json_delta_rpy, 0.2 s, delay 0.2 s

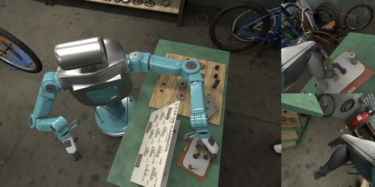R 425 -226 17, -10 0 -100, 100 0 -10, 96, tips 15 -12 123, 21 106 124, 4 106 125. L 660 437 132, 9 -15 -99, -81 -59 2, 11, tips 16 -28 107, 18 -64 109, 7 -44 65. Base. Camera 741 138 1026, -49 8 -87, 26 96 -6

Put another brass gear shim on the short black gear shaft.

{"left": {"position": {"x": -0.5, "y": -8.3, "z": -8.7}, "rotation": {"roll": -0.2, "pitch": -0.4, "yaw": 0.5}, "grip": 0.00}}
